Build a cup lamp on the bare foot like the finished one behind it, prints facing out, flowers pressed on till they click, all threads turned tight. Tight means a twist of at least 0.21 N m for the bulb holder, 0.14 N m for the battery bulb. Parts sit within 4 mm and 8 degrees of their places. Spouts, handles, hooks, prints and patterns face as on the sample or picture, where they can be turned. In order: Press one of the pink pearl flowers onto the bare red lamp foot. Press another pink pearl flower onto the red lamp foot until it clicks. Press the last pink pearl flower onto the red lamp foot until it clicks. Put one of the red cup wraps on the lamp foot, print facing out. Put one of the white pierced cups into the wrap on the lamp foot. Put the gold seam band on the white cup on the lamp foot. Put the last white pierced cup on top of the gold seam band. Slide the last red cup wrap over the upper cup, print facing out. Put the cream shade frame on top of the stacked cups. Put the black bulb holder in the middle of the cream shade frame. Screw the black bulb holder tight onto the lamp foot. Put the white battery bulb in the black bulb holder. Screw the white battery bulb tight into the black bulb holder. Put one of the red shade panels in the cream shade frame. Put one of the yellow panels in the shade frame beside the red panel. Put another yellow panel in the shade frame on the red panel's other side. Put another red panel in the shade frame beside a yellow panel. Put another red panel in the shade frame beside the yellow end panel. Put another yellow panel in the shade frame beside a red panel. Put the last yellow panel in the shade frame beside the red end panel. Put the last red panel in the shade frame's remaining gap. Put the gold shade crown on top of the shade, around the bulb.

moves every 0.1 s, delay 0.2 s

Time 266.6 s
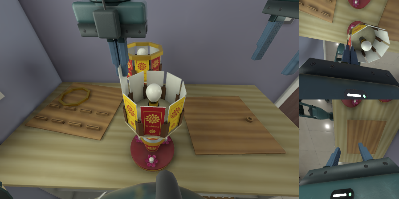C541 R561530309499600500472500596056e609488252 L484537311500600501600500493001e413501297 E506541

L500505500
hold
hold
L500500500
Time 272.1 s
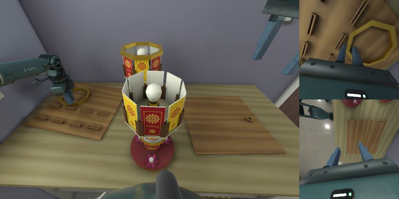C541 R561530309499600500472500596056e609488252 L399613370500600500483500598019e394540297 E506541

L501510500
hold
hold
L500500500500500500481
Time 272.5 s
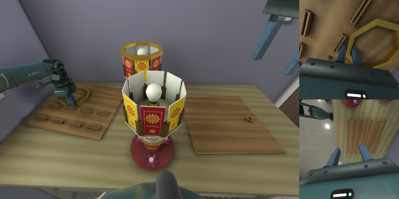C541 R561530309499600500472500596056e609488252 L399617370500600500482500598019e394542298 E506541

hold
hold
hold
hold
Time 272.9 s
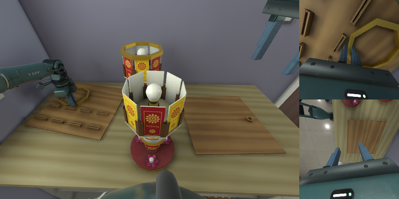C541 R561530309499600500472500596056e609488252 L399617370500600500482500598011e394542298 E506541

hold
L500492500
L500481500500501500500
L502466499500506500500
L504455496500513500500
L507446494500517500500
